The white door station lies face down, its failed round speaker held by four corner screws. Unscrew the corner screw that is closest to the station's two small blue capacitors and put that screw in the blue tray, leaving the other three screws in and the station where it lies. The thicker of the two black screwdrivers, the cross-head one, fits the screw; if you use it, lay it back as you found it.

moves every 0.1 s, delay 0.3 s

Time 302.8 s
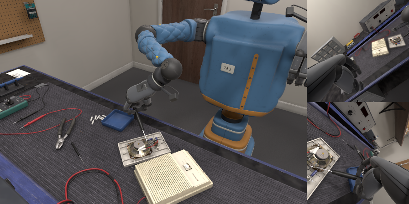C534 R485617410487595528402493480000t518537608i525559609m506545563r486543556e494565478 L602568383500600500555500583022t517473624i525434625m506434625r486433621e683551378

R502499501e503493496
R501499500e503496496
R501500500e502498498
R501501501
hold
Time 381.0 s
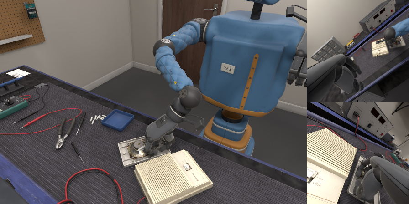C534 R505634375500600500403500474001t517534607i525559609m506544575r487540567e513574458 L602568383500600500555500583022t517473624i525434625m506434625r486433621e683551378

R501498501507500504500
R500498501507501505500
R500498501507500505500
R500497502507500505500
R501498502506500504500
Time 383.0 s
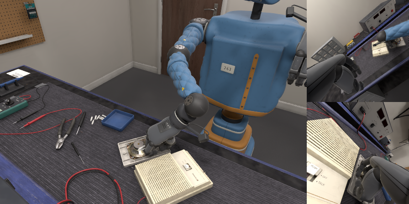C534 R505634375493597523403499475002t517533607i525559609m506544575r487540567e528578450 L602568382500600500555500583022t517473624i525434625m506434625r486433621e683551378

hold
hold
R500499503
hold
R499498503
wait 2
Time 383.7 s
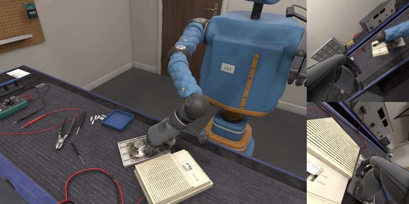C534 R505635375493597523403499475002t517533607i525559609m506544575r487540567e528578450 L602568382500600500555500583022t517473624i525434625m506434625r486433621e683551378

hold
Rt500503500i500498500
Rt500505500i500495500
hold
Rt500504500i500495500
Rt500499500i500499500
Rt501501499i500498499m500500499r500500498
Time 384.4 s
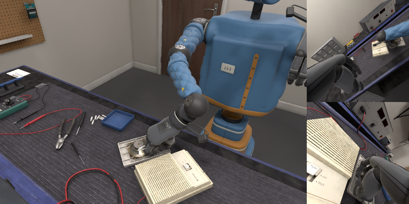C534 R505634375493597523403499475000t517535607i525558609m506544575r487540567e528578450 L602568382500600500555500583022t517473624i525434625m506434625r486433621e683551378

Rt501502498i500498498m500500497r500500497
Rt501504498i500497498
Rm500500497r500500497
Rm500500497r500500497
Rm500500497r500500497
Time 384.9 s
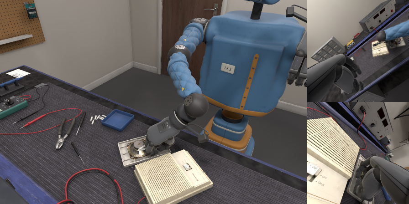C534 R505634375493597523403499475000t517537607i525554608m506544574r487540565e528578450 L602568383500600500555500583022t517473624i525434625m506434625r486433621e683551378

Rm500500497r500500497
Rm500500497
R500498502
R500497502m500500497r500501498
R501496503
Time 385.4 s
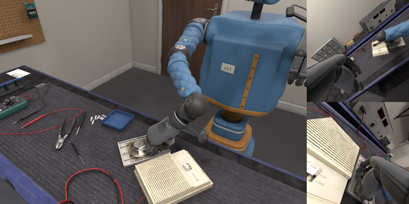C534 R505634375493597523403499475000t517539606i524553608m506544569r487540561e528578450 L602568383500600500555500583022t517473624i525434625m506434625r486433621e683551378

R501496503
R499496502i500498500r500501499
hold
Ri500498499r500501500
Rt500502500i500498499
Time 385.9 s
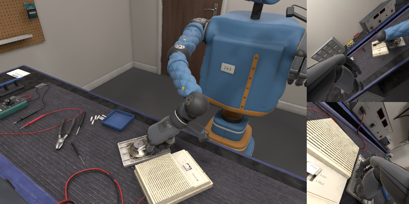C534 R505633375493597523403499475000t518540606i524552607m506544565r487541558e527577450 L602568382500600500555500583022t517473624i525434625m506434625r486433621e683551378

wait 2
R500497502499500502500t500501500i500500499m500500501r500499501
R501495502497500504500t500497500i500504500m500500505r500499504
R501495503497500503500t500493501i501508501m500501507r500498507
Rt500493501m500500506r500498507
Rm500500505r500499505
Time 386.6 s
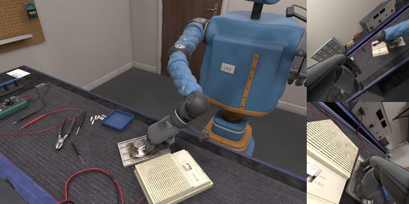C534 R505633375491597522403497475000t517540607i524552608m506544566r487542559e527577450 L602568382500600500555500583022t517473624i525434625m506434625r486433621e683551378

Ri500502500
Ri500501500
Rm500500501
Rt500502500i500499500
R500499501499499500500t500503499i500498499
R501500501499498501500t500501500i500499500
R502501501500498501500t500502499i500499499
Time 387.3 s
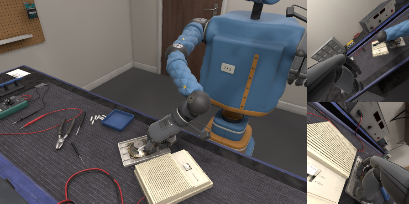C534 R505632375490597520403495475003t517532608i525560609m506544574r487540567e525577451 L602568382500600500555500583022t517473624i525434625m506434625r486433621e683551378

R502500501500498501500t501504498i500496498m500500497r500501498
R502500501499498501500t501507497i499494497r500500497
R502500502499498500500t500498501i500501501m500500501r500500501
R501500502500498500500r500500502
hold
